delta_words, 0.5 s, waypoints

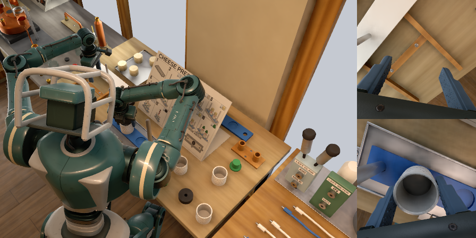R -228 1144 884, 3 99 17, 99 -1 -17, 57. L -389 1082 1125, -1 100 -2, -26 -2 -96, 73. Base. Camera 1213, 0 78 62, 100 0 0

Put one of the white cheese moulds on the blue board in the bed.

R right 0 tipaway 0 open 18 L right 0 B500500500
